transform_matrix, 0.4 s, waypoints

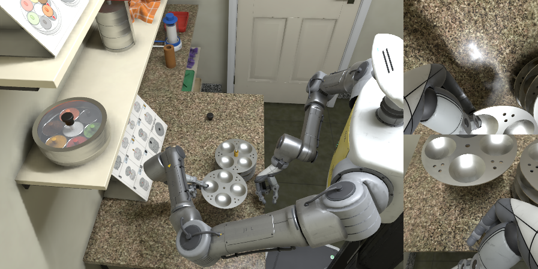R 292 -1 943, -42 55 -72, 88 6 -47, 13, tips 15 30 134, 16 72 136, 7 47 80, -11 44 71. L 531 70 1002, -84 -41 -35, -31 -15 94, 0, tips 17 -42 134, 18 -55 135, 7 -49 68, -11 -47 60. Base. Camera 221 687 2141, 28 -57 -77, -92 -40 -4
right matrix: 0.214 0.881 -0.422 0.292 0.835 0.059 0.546 -0.001 0.506 -0.470 -0.723 0.943; gripper: 0.013; thumb: 0.015 0.030 0.134; index: 0.016 0.072 0.136; middle: 0.007 0.047 0.080; ring: -0.011 0.044 0.071
left matrix: 0.440 -0.313 -0.842 0.531 -0.898 -0.151 -0.413 0.070 0.002 0.938 -0.348 1.002; gripper: 0.000; thumb: 0.017 -0.042 0.134; index: 0.018 -0.055 0.135; middle: 0.007 -0.049 0.068; ring: -0.011 -0.047 0.060
base: 0.000 0.000 0.000

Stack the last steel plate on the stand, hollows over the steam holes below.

right matrix: 0.214 0.881 -0.423 0.291 0.836 0.059 0.546 -0.002 0.506 -0.470 -0.723 0.943; index: 0.016 0.071 0.136; ring: -0.011 0.044 0.072
left matrix: 0.451 -0.272 -0.850 0.555 -0.892 -0.099 -0.442 -0.080 0.036 0.957 -0.288 1.055; gripper: 0.001; thumb: 0.021 -0.075 0.117; index: 0.024 -0.024 0.118; middle: 0.007 -0.048 0.068; ring: -0.011 -0.046 0.060
